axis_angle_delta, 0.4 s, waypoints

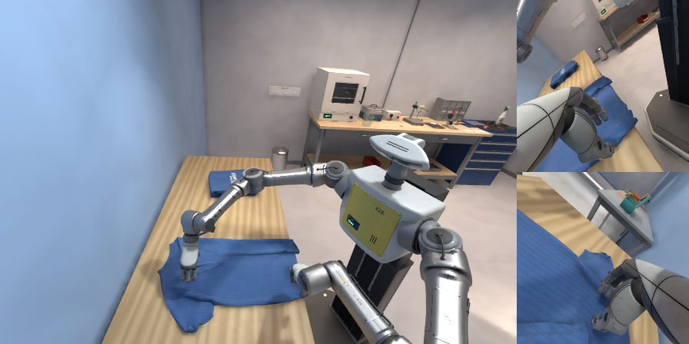R 766 -253 76, 2 -13 -99, 38 92 -11, 40, tips 14 23 134, 25 79 135, 7 79 135, -11 79 131. L 403 14 123, 0 0 -100, 37 93 0, 40, tips 14 -23 134, 25 -79 136, 7 -79 135, -11 -79 131. Base. Camera 854 423 963, -41 -76 -50, -90 44 7

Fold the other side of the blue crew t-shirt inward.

right position: 0.6 2.5 3.7; rotation: -0.26 -0.97 -0.01 2.3; gripper: 3.9; thumb: 0.0 0.0 0.0; index: 0.0 0.0 0.0; middle: 0.0 0.0 0.0; ring: 0.0 0.0 0.0
left position: 0.0 0.0 0.0; gripper: 4.0; thumb: 0.0 0.0 0.0; index: -0.1 0.0 0.0; middle: 0.0 0.0 0.0; ring: 0.0 0.0 0.0
base: 0.0 0.0 0.0
